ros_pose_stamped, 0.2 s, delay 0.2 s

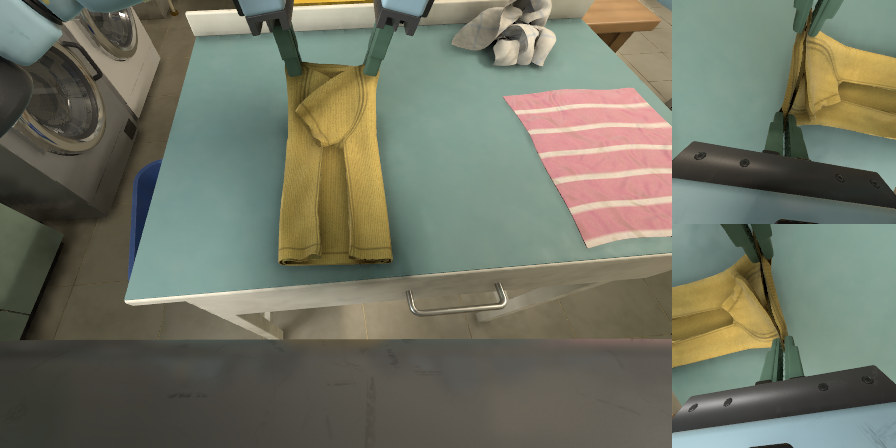R 628 -54 886, 2 21 -98, 100 -1 2, 5. L 627 62 886, 2 -17 -99, -100 0 -3, 5. Base. Head 0 62. Camera 225 0 1131, 47 0 -88, 0 -100 0
right_pose: {position: {x: 0.6275, y: -0.0544, z: 0.8860}, orientation: {x: -0.705, y: -0.701, z: -0.079, w: 0.068}}
right_gripper: {position: 0.0050}
left_pose: {position: {x: 0.6271, y: 0.0616, z: 0.8857}, orientation: {x: 0.702, y: -0.707, z: 0.068, w: 0.051}}
left_gripper: {position: 0.0047}
base: {forward: 0.0000, left: 0.0000, turn_left: 0.000}
head: {pan: -0.002, tilt: 1.080}

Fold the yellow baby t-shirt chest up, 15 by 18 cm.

right_pose: {position: {x: 0.6010, y: -0.0537, z: 0.9128}, orientation: {x: -0.702, y: -0.704, z: -0.102, w: 0.045}}
right_gripper: {position: 0.0066}
left_pose: {position: {x: 0.6012, y: 0.0616, z: 0.9123}, orientation: {x: 0.697, y: -0.711, z: 0.093, w: 0.032}}
left_gripper: {position: 0.0068}
base: {forward: -0.0002, left: -0.0002, turn_left: 0.000}
